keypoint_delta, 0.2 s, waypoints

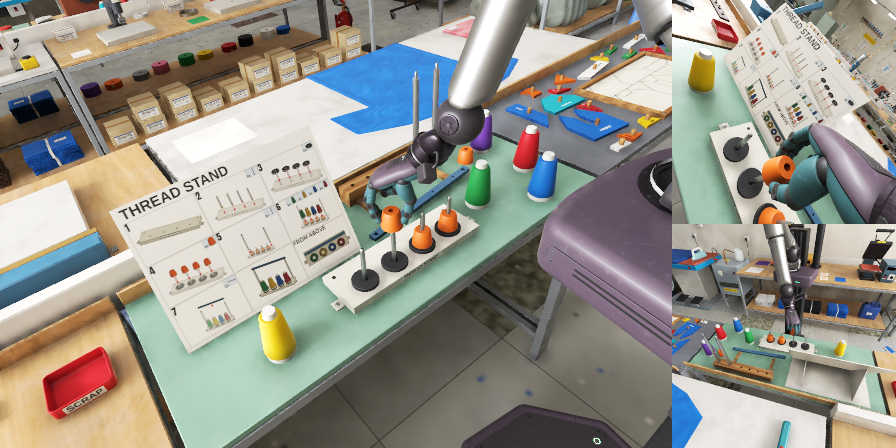R 45 542 654, 0 100 0, -93 0 37, 33, tips 15 20 124, 24 68 126, 6 68 125, -10 43 56, -22 42 51. Base. Camera 690, -7 64 76, 99 11 0

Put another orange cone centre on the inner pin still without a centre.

R502517499487499504514499494t501513497i499491497m500496499r500500500l501500501 B500501500
